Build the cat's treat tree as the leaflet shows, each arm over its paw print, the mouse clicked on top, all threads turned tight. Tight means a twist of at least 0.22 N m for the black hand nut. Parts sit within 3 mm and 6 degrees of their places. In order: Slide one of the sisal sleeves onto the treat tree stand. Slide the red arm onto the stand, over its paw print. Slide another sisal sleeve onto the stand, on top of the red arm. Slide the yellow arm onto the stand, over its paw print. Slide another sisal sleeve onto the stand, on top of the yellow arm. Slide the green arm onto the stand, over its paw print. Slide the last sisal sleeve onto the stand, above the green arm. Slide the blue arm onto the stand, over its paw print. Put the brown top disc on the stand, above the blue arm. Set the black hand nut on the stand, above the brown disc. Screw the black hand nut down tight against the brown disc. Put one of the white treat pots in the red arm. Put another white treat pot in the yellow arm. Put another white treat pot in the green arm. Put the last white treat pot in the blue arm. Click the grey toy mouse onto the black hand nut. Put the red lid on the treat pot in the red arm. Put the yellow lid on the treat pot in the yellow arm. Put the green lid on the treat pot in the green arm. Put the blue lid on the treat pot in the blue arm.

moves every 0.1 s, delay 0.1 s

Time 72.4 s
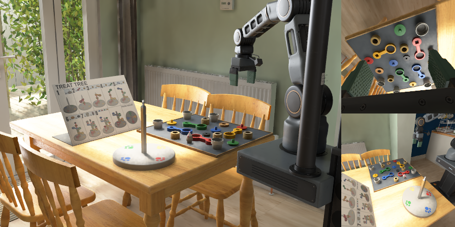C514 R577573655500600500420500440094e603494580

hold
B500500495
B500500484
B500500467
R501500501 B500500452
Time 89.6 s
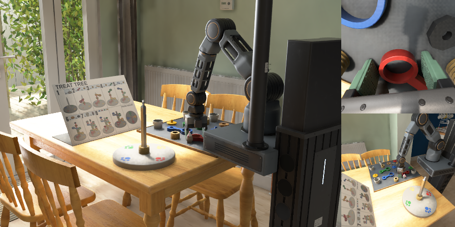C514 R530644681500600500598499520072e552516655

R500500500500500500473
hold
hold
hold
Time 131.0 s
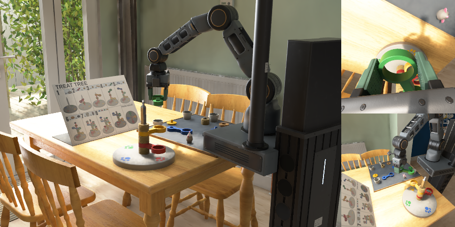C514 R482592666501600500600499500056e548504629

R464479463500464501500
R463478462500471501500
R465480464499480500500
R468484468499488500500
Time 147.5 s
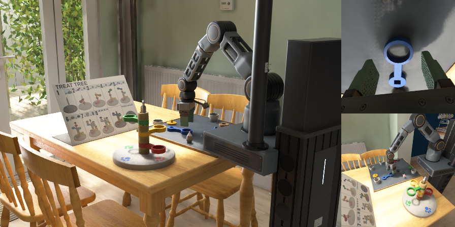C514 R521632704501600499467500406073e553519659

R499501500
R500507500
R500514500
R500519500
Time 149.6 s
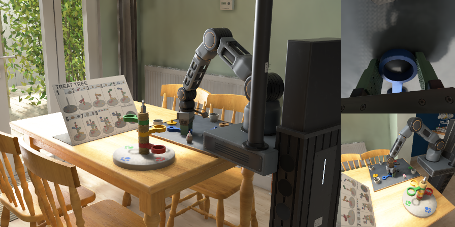C514 R520644704501600499467500406056e550526663

hold
R499491499
R497481497
R488470489500502500500
R479464479500505500500
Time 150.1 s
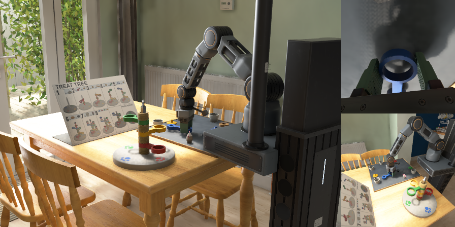C514 R520640703501600500467500406056e551523661

R472462471500510500500
R468464467499514500500
R465467465499519500500
R464468464500525500500
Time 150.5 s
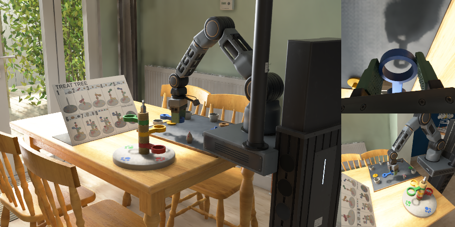C514 R506622689501600500450500413056e549511646

R465468464500527500500
R466468463499528501500
R467468461499529501500
R469469460499529500500
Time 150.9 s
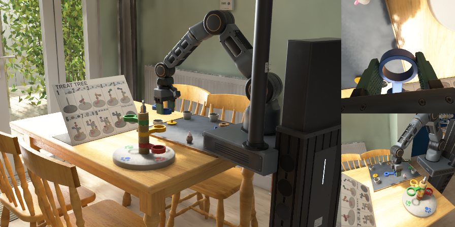C514 R491608673501600500419500441056e547506635

R470468459500529500500
R471468458500529500500
R473468457499530500500
R475468456499530500500
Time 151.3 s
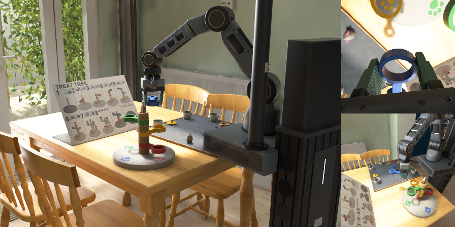C514 R478593654501600500401501483056e547504625

R477469455500529500500
R478469454500528500500
R479469453500527501500
R480470454500524500500
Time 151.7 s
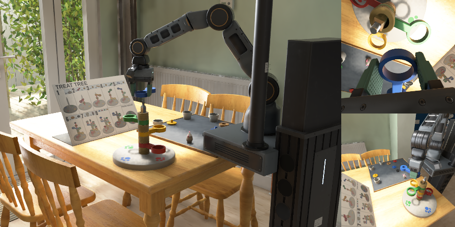C514 R468579634501600500404501527056e546502617

R481476453499519500500
R481486455499514500500
R485502464500509500500
R489517475500505500500
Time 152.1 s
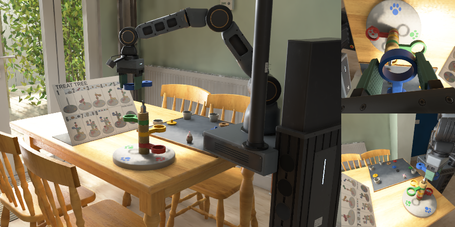C514 R459571614501600500414501551056e542505610

R494522487
R498519495
R500511499
hold
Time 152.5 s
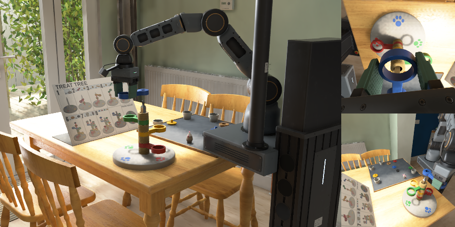C514 R457579608501600500416501554056e539507609

hold
hold
hold
R501505500
R501511500
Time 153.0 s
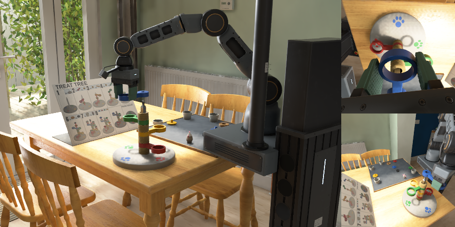C514 R457580609501600500416501554056e539507609

R500514500
R500515500
R500515500
R500514500500500501500
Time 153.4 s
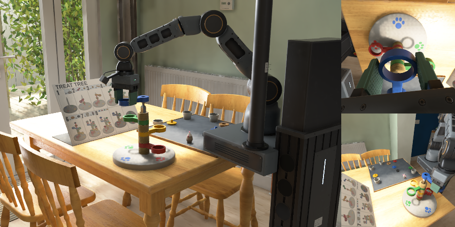C514 R457586609501600500416501554056e537509609

R500512500
R500511500
R500511501
R500511500
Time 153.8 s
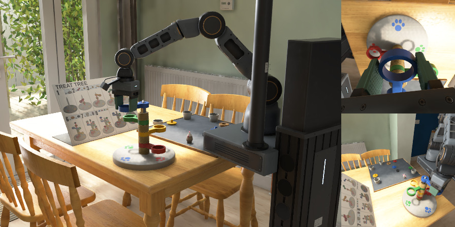C514 R457591609500600500415500553056e536510609

R500510500
R501508500500500500517
R501505500
hold
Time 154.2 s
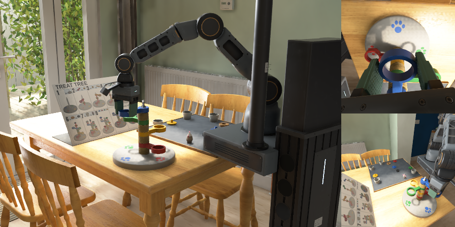C514 R457596609500600500415500553056e535511609

R500500500
hold
hold
hold
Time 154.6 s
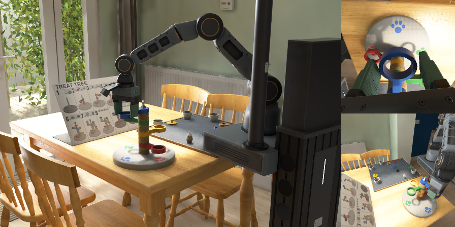C514 R457596609500600500415500553073e535511609

hold
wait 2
R500490500
R501480501
R506472506
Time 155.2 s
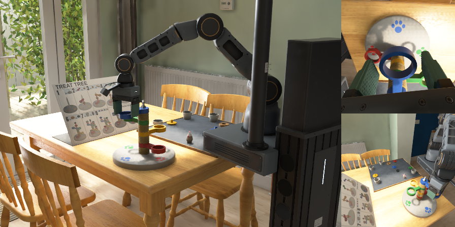C514 R457593609500600500416500554073e536510609

R512469514500501500500
R523478526500503500500
R533491537500504500500
R537504542500506499500
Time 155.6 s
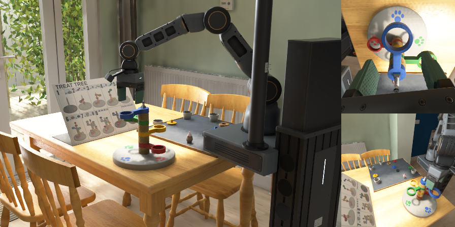C514 R465583617500600500417500556073e546502613

R538512543500509499500
R538516543501512500500
R538517543501514500496
R538518543500516499500
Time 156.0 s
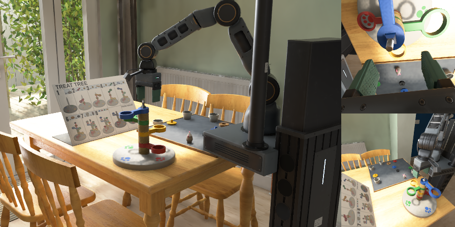C514 R482588637499600500427500568073e555498618

R538518543500517499500
R538518544500517500500
R538518543501516500500
R538518543501516499500
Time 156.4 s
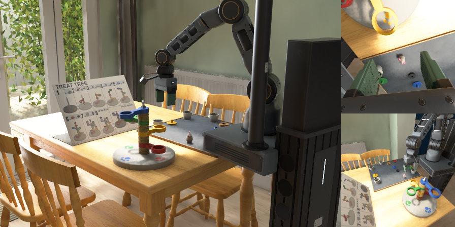C514 R499596656500600499446501584069e561496625

R538518543501517499500
R538518544500517500500
R538517544500516500500
R538518544501516499500
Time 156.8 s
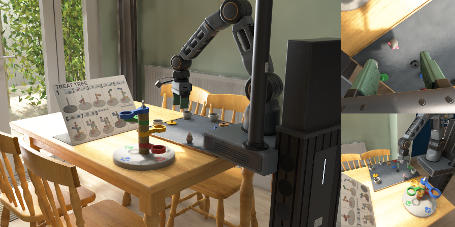C514 R516604675500600499469501595069e563498634

R538518543501517499500
R538518544501517500500
R538518544501516500500
R538518544500516500500
